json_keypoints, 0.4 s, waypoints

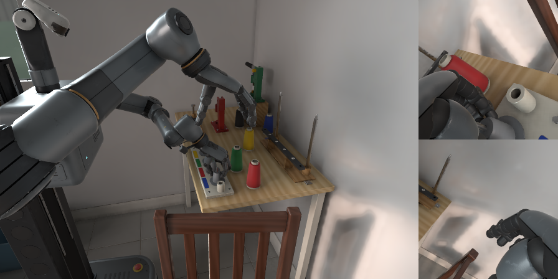R 514 -208 385, 0 1 -100, 100 0 0, 96, tips 17 -13 122, 29 106 123, 6 107 125, -18 107 121. L 539 41 50, 5 6 -100, -95 30 -3, 22, tips 16 -24 124, 25 -64 125, 6 -61 124, -14 -43 56. Base. Camera 411 -766 628, 11 88 -47, 99 -13 -2
{"right": {"points": [513.8, -208.8, 505.3, 456.4, -208.2, 385.0, 572.4, -208.1, 385.6], "thumb": [16.9, -12.7, 121.9], "index": [29.1, 106.0, 123.5], "middle": [5.6, 107.0, 124.6], "ring": [-18.0, 106.8, 121.1]}, "left": {"points": [532.8, 34.1, 169.5, 518.6, 47.4, 49.2, 558.7, 34.9, 50.5], "thumb": [16.0, -24.0, 123.5], "index": [25.0, -63.9, 124.6], "middle": [5.6, -61.1, 124.2], "ring": [-13.6, -43.2, 56.4]}, "base": [0.0, 0.0, 0.000]}

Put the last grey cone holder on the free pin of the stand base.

{"left": {"points": [532.8, 34.0, 174.5, 517.5, 47.7, 54.2, 559.6, 34.5, 55.5], "thumb": [16.0, -23.0, 123.5], "index": [25.1, -65.7, 124.6], "middle": [5.6, -62.7, 124.3], "ring": [-13.5, -43.3, 56.4]}}
